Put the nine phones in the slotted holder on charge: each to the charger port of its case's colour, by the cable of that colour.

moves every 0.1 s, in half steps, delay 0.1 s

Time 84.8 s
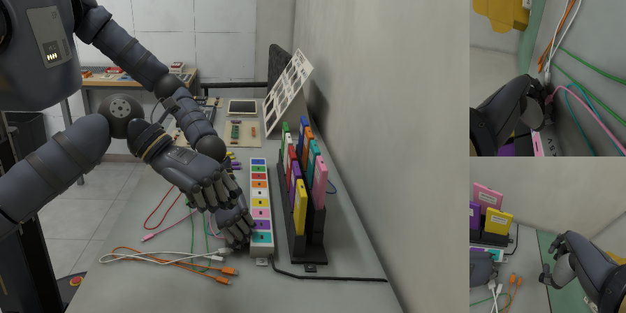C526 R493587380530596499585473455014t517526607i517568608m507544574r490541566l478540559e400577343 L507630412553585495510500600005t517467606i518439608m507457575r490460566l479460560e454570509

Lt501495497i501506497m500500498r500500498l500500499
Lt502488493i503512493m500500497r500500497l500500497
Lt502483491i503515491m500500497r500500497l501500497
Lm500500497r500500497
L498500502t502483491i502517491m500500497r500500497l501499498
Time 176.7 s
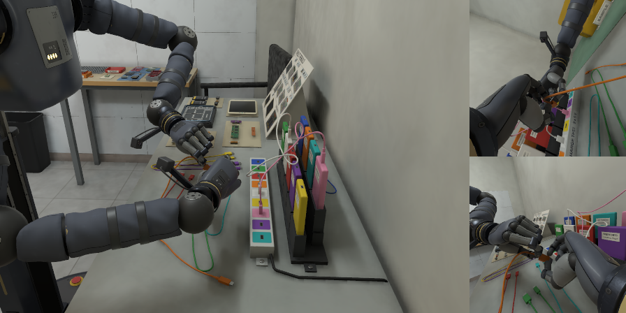C526 R487601441473548584573453550004t516534606i518560608m506545563r490543556l478542551e409587361 L485597441568565466486557581000t518464605i520448607m506457572r490460565l479461558e459541549

Lt503479487m500500497r500500497l501500497
Lt503478487i504519486m500500497r500500497
Lt504478486i505519485m500500497r500500497l500500498
Lt504477485i505520484m500500497r500500497l500500498
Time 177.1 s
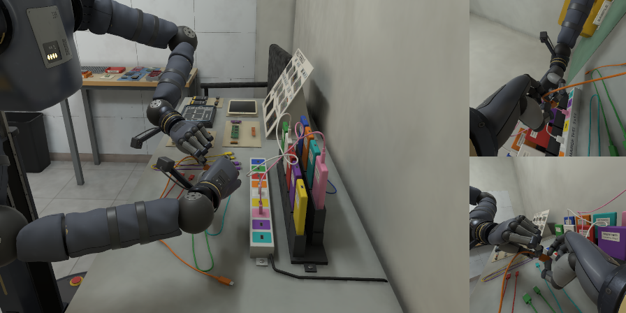C526 R487601440473548584573453550004t516534605i518561608m506545563r490543556l478542551e409587361 L485597441568565466487557581000t517462606i519447608m506457568r490460561l479460555e459541549

Lt504477484i505521483m500500497r500500497l500500498
Li505522482m500500497l500499498
Lt504476483m500500497r500499498l500499498
Rt501506497i501494497 Li505523481m500499498
Rt500502499i500498499 Lt504475482m500499498l500499499
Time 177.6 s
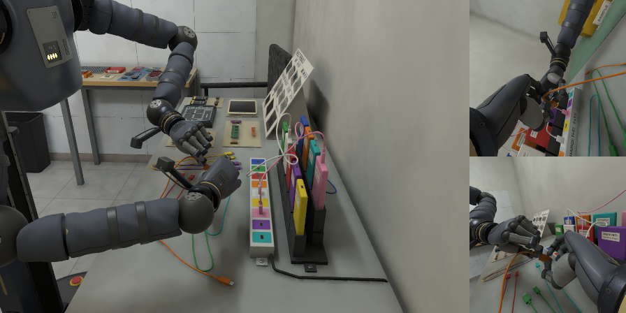C526 R487601440473548584573453550004t516534606i518560608m506545563r490543556l478542551e409587361 L485597441568565466486557581000t517462606i519447608m506457564r491460558l479460552e459541549

Rt500499500i500501500 Lm500499499r499499499l500499499
R502498496t500498500i500502500
R506496490t500496500i500504500 L502500502
R513492472t500494500i499506500m500500501r500499501l500500501e511490484 L520500513i506524480r500498499
